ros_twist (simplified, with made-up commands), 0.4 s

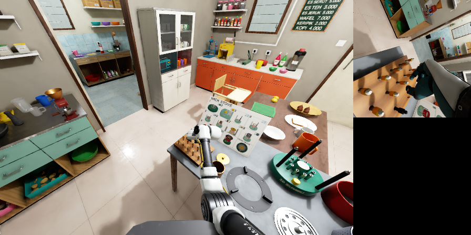R 593 -122 94, 34 -16 -93, 42 91 0, 9, tips 15 30 124, 16 63 125, 6 44 74, -10 41 66, -21 39 59. Base. Head -1 39. Camera 81 -4 727, 77 -1 -64, -2 -100 0

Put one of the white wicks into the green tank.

twist: {linear: {x: -0.001, y: 0.001, z: -0.046}, angular: {x: 0.00, y: 0.00, z: 0.00}}
gripper: {position: 0.000}
thumb: {thumb_x: 0.000, thumb_y: 0.023, thumb_z: -0.001}
index: {index_x: 0.000, index_y: -0.020, index_z: -0.001}
middle: {middle_x: 0.000, middle_y: 0.000, middle_z: 0.000}
ring: {ring_x: 0.000, ring_y: 0.000, ring_z: 0.000}
little: {little_x: 0.000, little_y: 0.000, little_z: 0.000}
cmd_vel: {linear: {x: 0.000, y: 0.000}, angular: {z: 0.000}}
head: {pan: 0.00, tilt: 0.00}
